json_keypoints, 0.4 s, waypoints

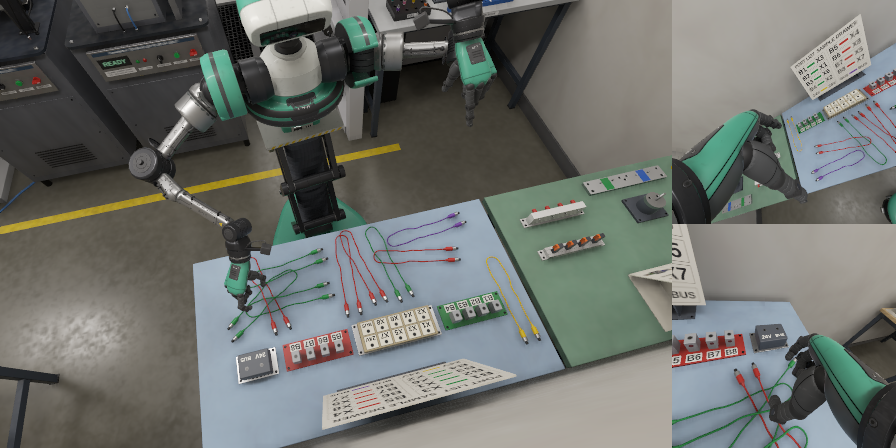R 529 -307 993, 24 23 -94, 71 -71 0, 40, tips 15 9 117, 15 85 118, 6 44 74, -10 40 66, -21 39 60. L 403 299 1411, 0 -1 -100, -100 0 0, 72, tips 15 12 123, 16 -105 124, 6 -44 75, -10 -40 66, -21 -39 59. Base. Camera 912 -164 2021, -45 14 -88, 34 94 -3
{"right": {"points": [500.3, -335.0, 1106.3, 507.4, -285.8, 993.0, 550.0, -328.6, 993.2], "thumb": [14.9, 8.8, 117.2], "index": [15.3, 84.8, 118.3], "middle": [6.4, 43.7, 74.5], "ring": [-9.6, 39.9, 66.1], "little": [-21.3, 39.2, 59.7]}, "left": {"points": [402.9, 299.8, 1530.9, 356.7, 299.0, 1411.0, 448.6, 299.2, 1410.8], "thumb": [15.1, 12.3, 123.0], "index": [15.8, -105.3, 123.8], "middle": [6.2, -43.7, 74.5], "ring": [-9.7, -40.3, 65.9], "little": [-21.4, -39.2, 59.5]}, "base": [0.0, 0.0, 0.000]}

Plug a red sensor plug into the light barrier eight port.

{"right": {"points": [494.8, -336.2, 1044.1, 538.1, -291.9, 936.8, 555.3, -351.1, 937.1], "thumb": [15.2, 7.7, 116.9], "index": [14.4, 85.5, 118.4], "middle": [6.4, 43.7, 74.6], "ring": [-9.7, 39.9, 66.2], "little": [-21.0, 39.7, 59.8]}, "left": {"points": [402.9, 299.9, 1530.8, 356.9, 299.1, 1410.9, 448.3, 299.3, 1410.7], "thumb": [15.0, 12.0, 123.1], "index": [16.5, -105.7, 124.2], "middle": [6.4, -43.6, 75.2], "ring": [-9.9, -40.2, 66.5], "little": [-21.1, -39.2, 59.3]}}
